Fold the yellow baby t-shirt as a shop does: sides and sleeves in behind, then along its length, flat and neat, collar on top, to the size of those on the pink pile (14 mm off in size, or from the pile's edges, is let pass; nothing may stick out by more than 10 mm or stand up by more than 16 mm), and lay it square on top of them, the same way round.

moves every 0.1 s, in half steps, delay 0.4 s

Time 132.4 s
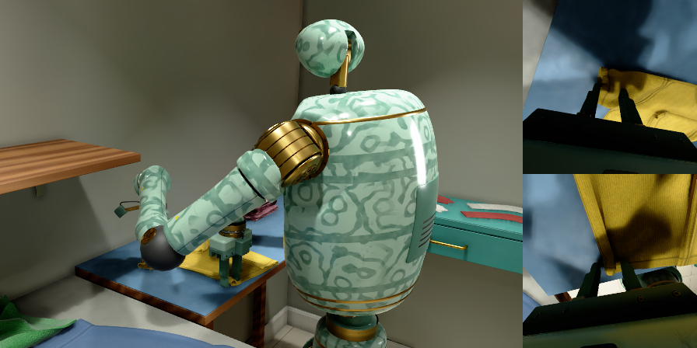C513 R486634524500600500557500582034e505569593 L434633545500600500516500599032e455592477

R500500500 L500500500
R500500500500500500495
hold
R502500501500500500494
hold
L502500501
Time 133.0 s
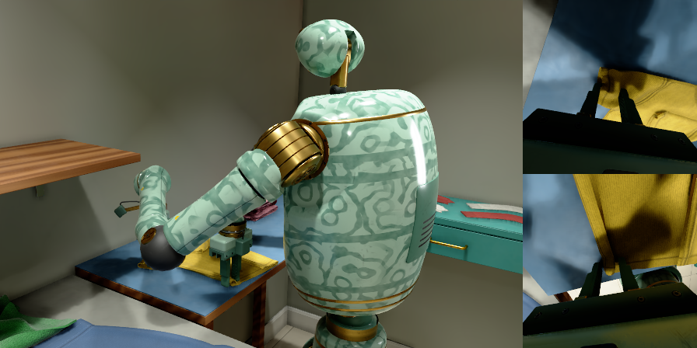C513 R486634524500600500557500582029e505569593 L434633545500600500516500599032e455592478

R501498498
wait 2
R500500500500500500495
hold
L501500498
hold
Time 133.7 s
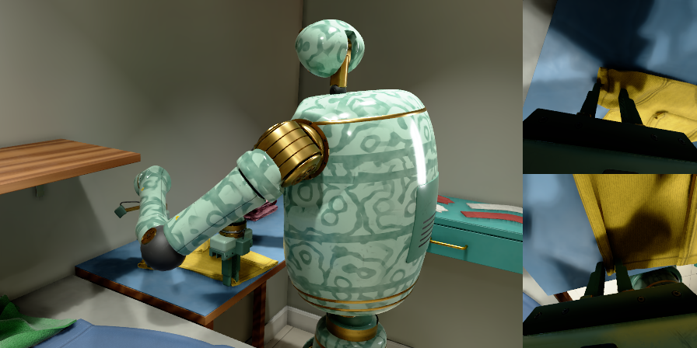C513 R486634524500600500557500582018e505569593 L434634545500600500516500599032e455592478

hold
R502498501502500501493
R502498501502500501493
R501500498500500500495
hold
hold
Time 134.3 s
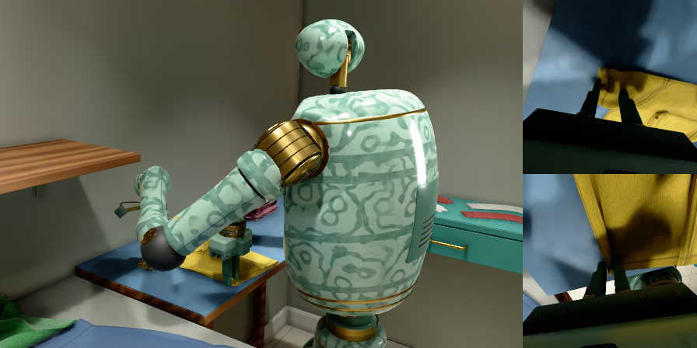C513 R486634524500600500557500582014e505569593 L434634545500600500516500599032e455592478

hold
hold
L500500500
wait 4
L502502501
L502506501
L501506498
L501504498
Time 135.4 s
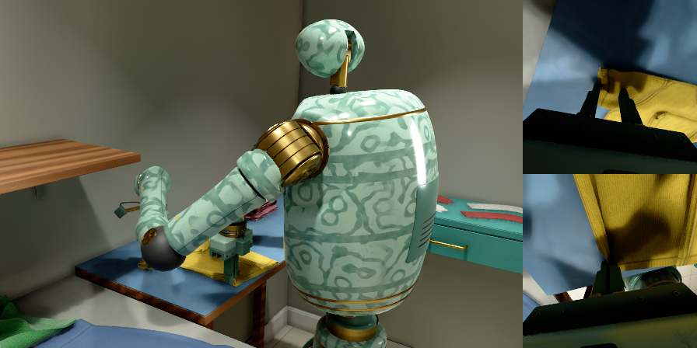C513 R486634524500600500557500582003e505569593 L434634545500600500516500599032e455592478

L500504500
L500504500
L501504498
hold
hold
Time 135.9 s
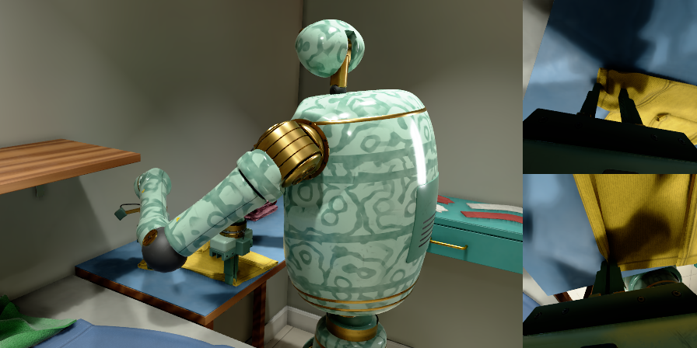C513 R486634524500600500557500582003e505569593 L434635545500600500516500599032e456593478

L500506500
hold
L501504498
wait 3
L500504500500500500495
L502504501
L502504504500500500496
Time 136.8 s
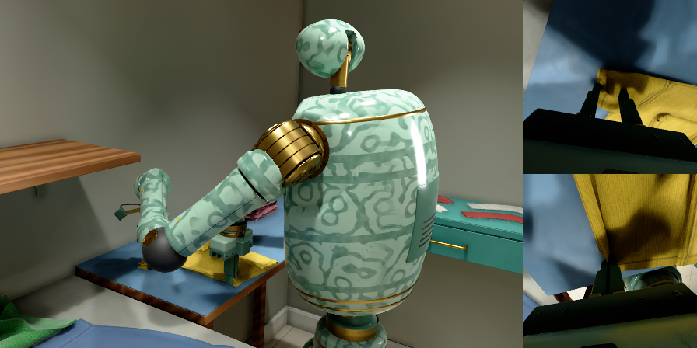C513 R486634524500600500557500582003e505569593 L434635545500600500516500599032e456593478

L503504505
L502504504500500500496
L502504504
L502504504500500500496
L502504504
L502504504500500500496
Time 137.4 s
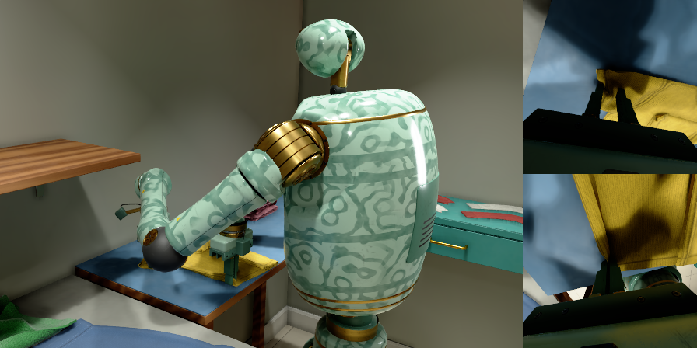C513 R486634524500600500557500582003e505569593 L434635546500600500516500599024e456593478

L502504504
L502504504500500500497
L502504504
L503504505498500499497
L503506505
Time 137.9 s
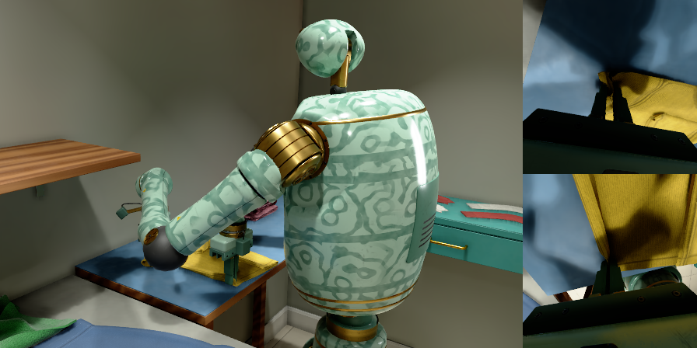C513 R486634524500600500557500582003e505569593 L434635547500600500516500599012e456593479

L502504504
hold
hold
hold
hold
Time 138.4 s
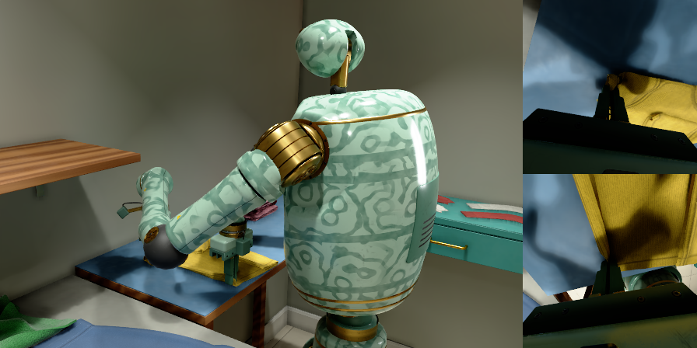C513 R486634524500600500557500582003e505569593 L434635548500600500516500599004e456593481

L501506498
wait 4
L502504501
hold
hold
L501506498
hold
L501504498
hold
L501506498
hold
hold
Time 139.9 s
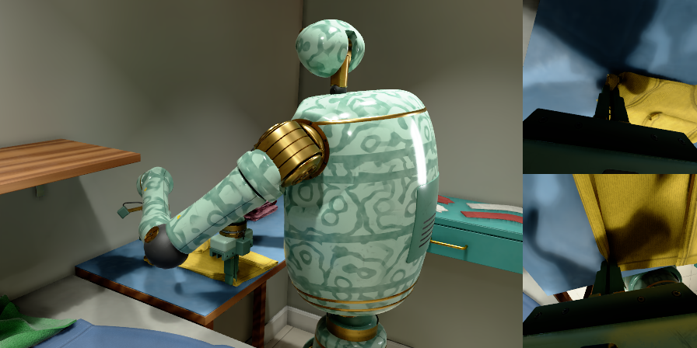C513 R486634524500600500557500582003e505569593 L434635548500600500516500599004e456593481

hold
L501504498
hold
L501506498
hold
hold
hold
hold
L501504498
hold
L501506498
hold
hold
hold
hold
L501504498
hold
L501506498
hold
hold
hold
hold
hold
L501504498
hold
L501506498
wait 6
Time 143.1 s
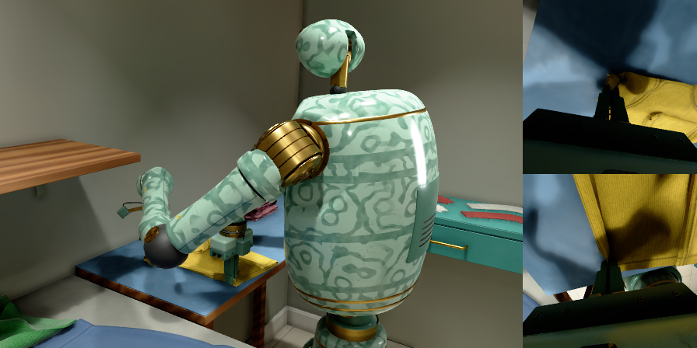C513 R486634524500600500557500582003e505569593 L434635548500600500516500599004e456593481

L501504498
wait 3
R500496503 L505498504500504500500
R502492504 L508490506500508500500
R505490504 L509482508500508500500
R505490504 L508480509500508500500
R505492504 L509480510500510500500
R505492504 L509480510500510500500
R506492505 L511480512500512500500
R506492505499502502500 L514480517500516500500
